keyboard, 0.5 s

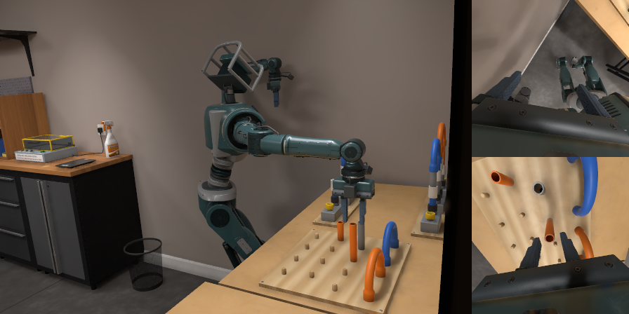R 317 449 1109, -1 100 -1, 85 0 -53, 38. L 204 174 2105, 0 100 -1, -14 -1 -99, 110. Base. Camera 585, -2 21 98, 100 8 0

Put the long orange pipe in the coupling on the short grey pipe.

R> a1 f31
